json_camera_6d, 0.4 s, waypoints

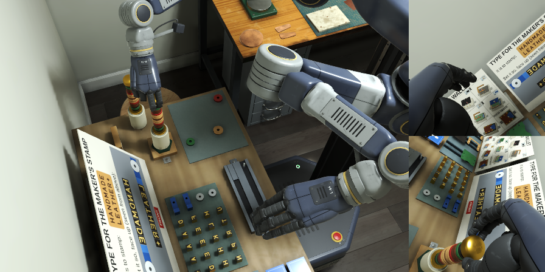R -136 -103 1173, 0 53 85, 17 84 -52, 29, tips 15 23 124, 24 66 125, 7 67 125, -9 40 60, -21 40 54. L 152 150 805, -25 55 79, 95 -1 31, 96, tips 15 12 123, 21 -106 124, 4 -106 125, -13 -107 122, -28 -104 102. Base. Camera 2022, 0 -53 -85
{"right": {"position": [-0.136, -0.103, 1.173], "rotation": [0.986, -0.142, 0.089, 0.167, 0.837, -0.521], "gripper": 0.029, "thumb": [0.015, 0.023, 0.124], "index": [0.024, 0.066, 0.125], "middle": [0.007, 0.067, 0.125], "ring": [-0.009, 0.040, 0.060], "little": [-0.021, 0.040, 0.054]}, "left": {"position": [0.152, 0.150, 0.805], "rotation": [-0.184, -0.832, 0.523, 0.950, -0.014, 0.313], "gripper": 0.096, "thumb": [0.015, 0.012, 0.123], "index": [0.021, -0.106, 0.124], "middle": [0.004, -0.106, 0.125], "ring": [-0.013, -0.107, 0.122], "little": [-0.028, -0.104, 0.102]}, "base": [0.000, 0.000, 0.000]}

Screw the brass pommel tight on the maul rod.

{"right": {"position": [-0.137, -0.102, 1.174], "rotation": [0.866, 0.425, -0.262, -0.499, 0.735, -0.459], "gripper": 0.014, "thumb": [0.017, 0.038, 0.121], "index": [0.023, 0.059, 0.123], "middle": [0.006, 0.059, 0.123], "ring": [-0.010, 0.041, 0.056], "little": [-0.021, 0.040, 0.052]}, "left": {"position": [0.152, 0.150, 0.805], "rotation": [-0.185, -0.832, 0.523, 0.950, -0.014, 0.313], "gripper": 0.096, "thumb": [0.015, 0.012, 0.123], "index": [0.021, -0.106, 0.124], "middle": [0.004, -0.106, 0.125], "ring": [-0.013, -0.107, 0.122], "little": [-0.028, -0.104, 0.102]}, "base": [0.000, 0.000, 0.000]}
